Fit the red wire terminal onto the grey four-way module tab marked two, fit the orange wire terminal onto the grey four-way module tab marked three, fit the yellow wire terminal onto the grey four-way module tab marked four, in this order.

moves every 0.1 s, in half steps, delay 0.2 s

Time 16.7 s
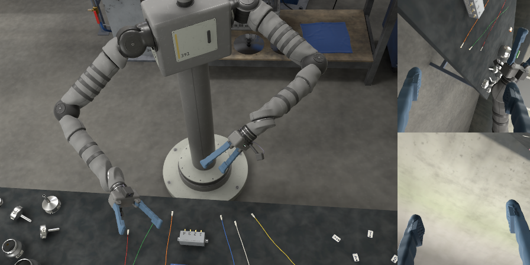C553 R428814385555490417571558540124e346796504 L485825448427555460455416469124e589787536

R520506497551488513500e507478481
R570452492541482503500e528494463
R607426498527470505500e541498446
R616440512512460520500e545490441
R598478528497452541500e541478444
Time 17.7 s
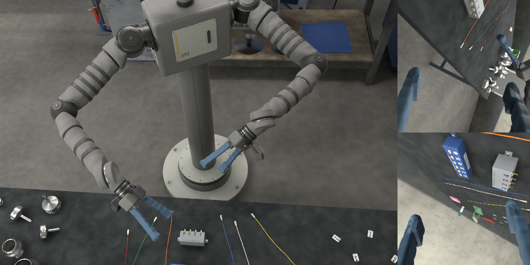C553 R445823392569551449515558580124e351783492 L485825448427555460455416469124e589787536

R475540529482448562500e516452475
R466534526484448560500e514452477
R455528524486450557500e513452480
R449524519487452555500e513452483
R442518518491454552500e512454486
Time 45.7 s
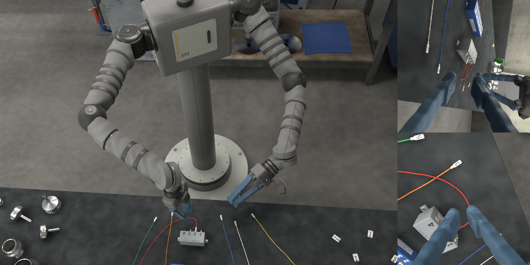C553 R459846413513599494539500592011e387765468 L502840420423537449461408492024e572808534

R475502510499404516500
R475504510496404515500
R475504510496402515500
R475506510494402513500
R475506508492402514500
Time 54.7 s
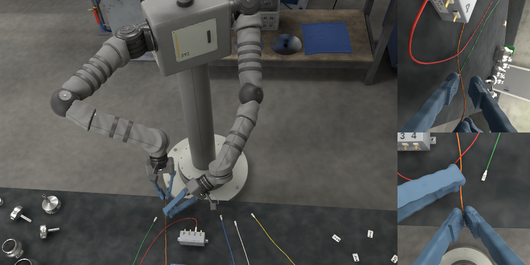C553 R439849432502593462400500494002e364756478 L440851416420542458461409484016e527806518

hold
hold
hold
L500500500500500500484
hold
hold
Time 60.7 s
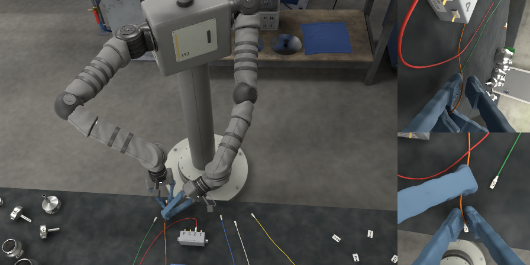C553 R440858428506596473402501482002e367759477 L438852415420542457461409483024e521805518

L511494504
L529484513e568510504
L544478521
R500500500 L547478526500500500500
L555480527500498500500
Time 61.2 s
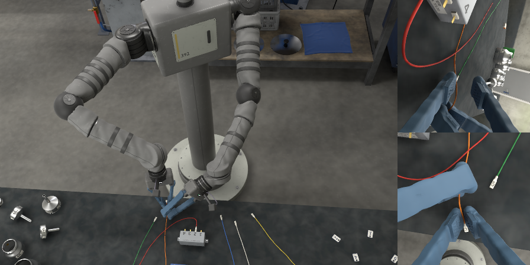C553 R440858428506596473402501482002e367759477 L442850416420542457461409483024e529806518

L574478528502496500500
R504494499500502500500 L600478527504492499500
R514482500502504500500 L623478527506490501500
R522474498504520501500 L636480525506488501500e630482538
R530470495508546501500 L644482522506486501500e625478543
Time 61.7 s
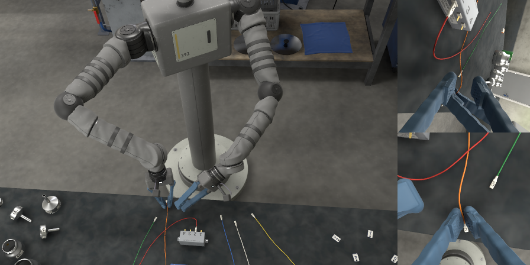C553 R440857428506596473402501482002e367759477 L455846421422543454461410481024e546806521

R531474491512570500500 L645484519508486499500e616478547
R527480489516584499500 L645488519508486499500e604480551
R525486492518590497500 L647488517508486499500e595482555
R523488492515592495500 L647490517506486501500e587482556
R521490492515592493500 L647490515506486501500e579484557
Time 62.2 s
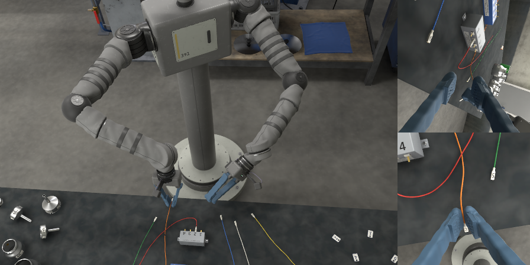C553 R446852427496598481404502527002e378757471 L488843426428546448463411472024e575802532

R521492490515592491500 L647492515506486501500
R521494490512592490500 L647492515506486501500
R520494488510592488500 L647492515506488501500
R519496491508592486500 L647490515506490501500
R520496488507592484500 L647490515504490499500
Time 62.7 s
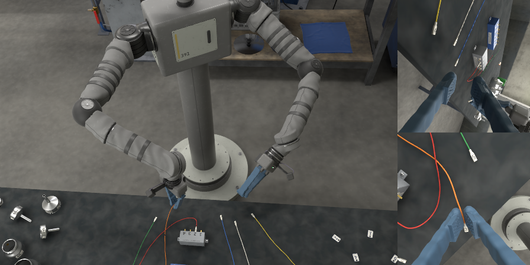C553 R450850425494600495441501580002e385760469 L518841429433548443467413464024e590799544

R518498489505592483500 L641490516504492499500
R518498487503594483500 L629490516
R518498485501594482500 L608492514502496500500
R520498484499592482500 L581492510e518488519
R520498484497592482500 L554496507
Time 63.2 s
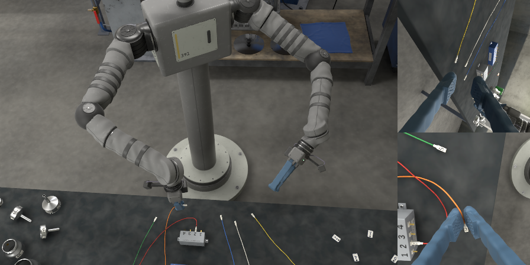C553 R454850422504600499502501600002e385764469 L545839432437550441469414461024e597797553

R519500482495592483500 L529496503
R517500483493594485500
R517502481489592486500
R517502481488592488500
R517502481486592488500
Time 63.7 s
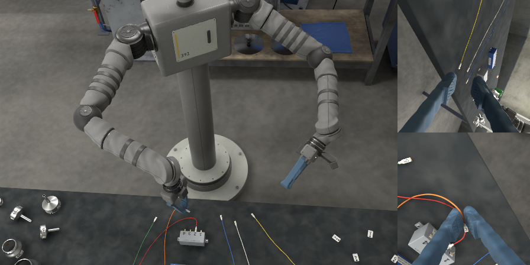C553 R458850419512599490563501578002e381769470 L552838433437550441469414460024e599796555

R517504479486594490500
R517506479484594491500
R518510473485592495500
R519516470483590497500
R517522467486576498500
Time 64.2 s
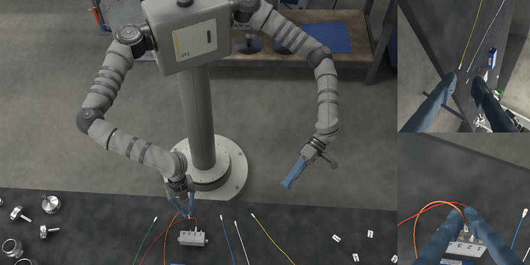C553 R461850415508596475596500530002e383772470 L552838433437550441469414460024e599796555

R515526467490548500500
R508524474
R505518485498508500500
hold
hold
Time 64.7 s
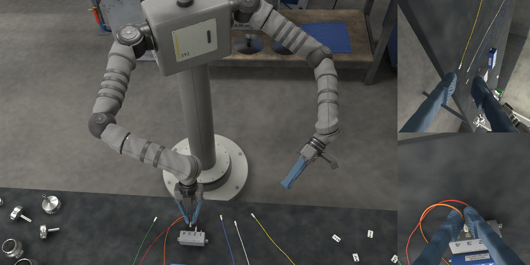C553 R464855409497594467599500490002e393777468 L552838433437550441469414460024e599796555

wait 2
R500500498
R499498496500502500500
R499498494
R499498494
R499500494500502500500
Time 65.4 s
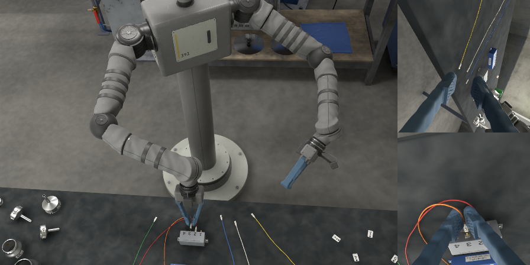C553 R464856408496594467599500489002e394777468 L552838433437550441469414460024e599796555

R499500494
R499500492
R499500492
R498500490
R498500488
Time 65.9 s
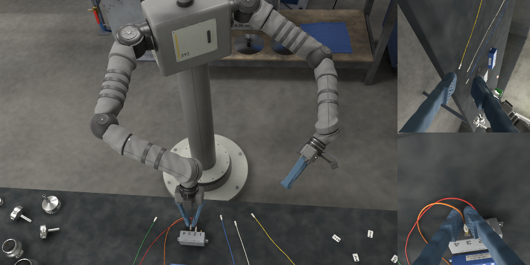C553 R464856407496594467599500488002e394777468 L552838433437550441469414460024e599796555

R497500484
R497500482
R497500480
R496500478
hold
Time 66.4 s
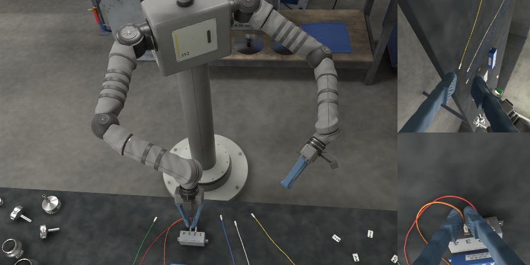C553 R464856406496595468599500488002e395777467 L552838433437550441469414460024e599796555

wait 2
R499500492
R500500498
R498500502
hold
R501500504
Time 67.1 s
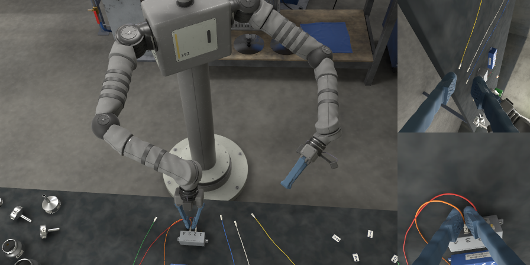C553 R463856405496594467599500488002e395777467 L552838433437550441469414460024e599796555

hold
R500500502
R500500500
hold
R500500500500500500510
R500500500500500500503
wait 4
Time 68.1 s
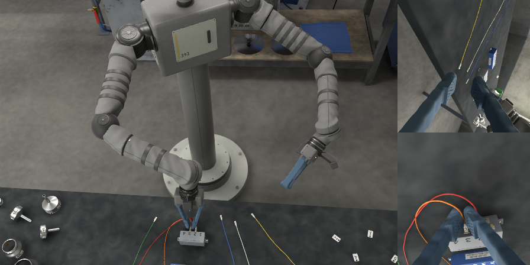C553 R463856405496594467599500488002e395777467 L552838433437550441469414460024e599796555

hold
R500488502
R503478504
R510466508500502500500
R518464511502508500503
R537466516506530499500
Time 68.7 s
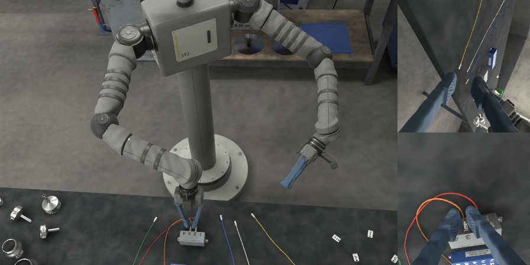C553 R464853406496594467599500488008e395775467 L552838433437550441469414460024e599796555

R558468516511556496500
R572474518515578495500
R574482518517588493500
R574488516517592491500
R573492514514594489500
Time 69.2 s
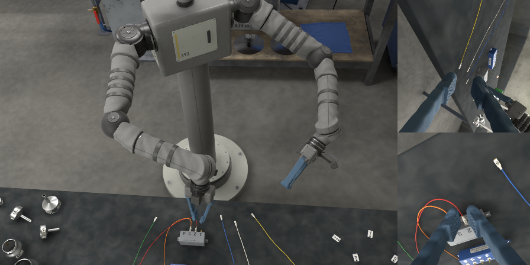C553 R474847409488597477588500452011e411773465 L552838433437550441469414460024e599796555

R573496512512596486500
R573500512511596484500
R573502510507596483500
R573504510505594483500
R573504510503594483500
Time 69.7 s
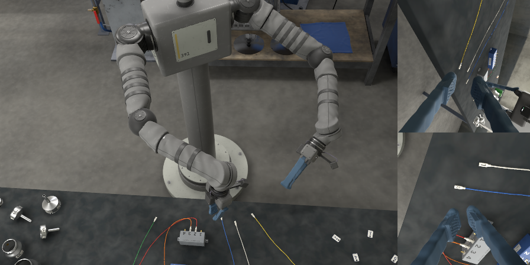C553 R488846411488599494544500410011e429774467 L552838433437550441469414460024e599796555

R572506508501594482500
R572506506499594480500
R572508504497594480500
R574512503493596481500
R576514503491596483500
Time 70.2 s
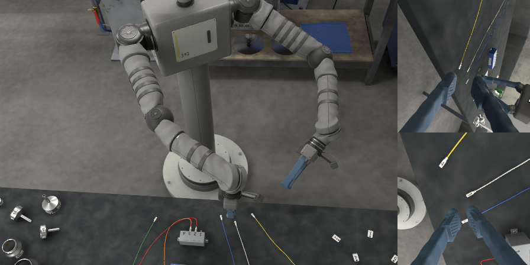C553 R504847413500600500472500404011e444777471 L552838433437550441469414460024e599796555

R577518501489594484500
R575524501487588486500
R563530501490568490500
R547532502493544493500
R527524501495522497500
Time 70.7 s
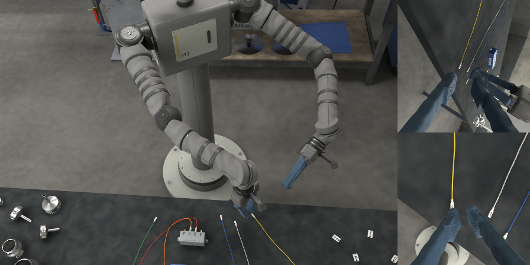C553 R519851413508599490421500438011e452781475 L552838433437550441469414460024e599796555

hold
hold
hold
hold
R500508500500500500496
R500514500
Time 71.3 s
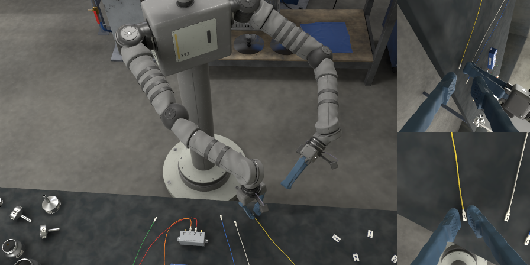C553 R522854413508599487416500446011e455783477 L552838433437550441469414460024e599796555

R500520502
R502520502
R502518502
R502516500
R500514500
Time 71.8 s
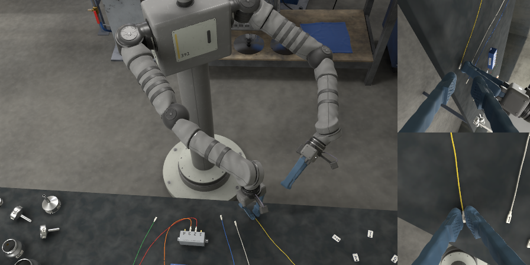C553 R522857413508599487416500446004e457784478 L552838433437550441469414460024e599796555

R500510500
R500508500
R500506500
R500506500
hold
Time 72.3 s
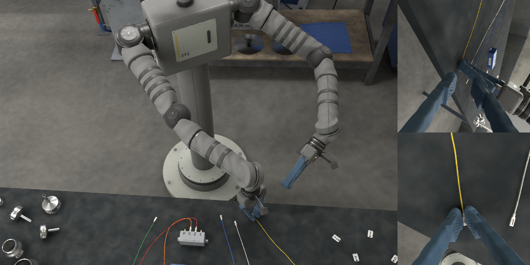C553 R523859414508599487416500446004e458784479 L552838433437550441469414460024e599796555

hold
hold
R500504500500500500495
hold
hold
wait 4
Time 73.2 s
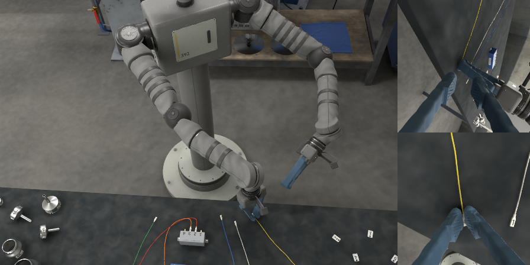C553 R523859414508599487416500446003e458784479 L552838433437550441469414460024e599796555

hold
R500500500
R500496500
R500490500
R498482500
R490476504498496498500e463512484
R482472511497492496500e433530477 L498500500500500500497
R471472517493486493500e402550472 L487502496
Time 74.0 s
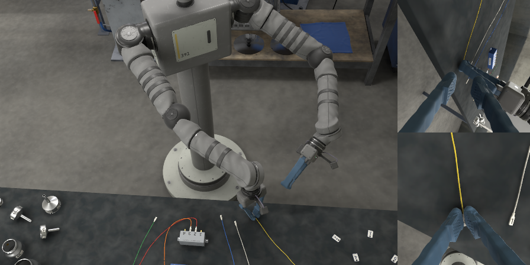C553 R522857414508599487416500446002e456784478 L552838433437550441469414460024e599796555

R459472521488480492500e381554472 L470504493500498500500
R451476523486476488500 L447506489500492500500
R449482523486474488500 L429504488498484500500
R455488522490476490500 L425502491498480498500
R465492520492480491500 L430500492496478499500
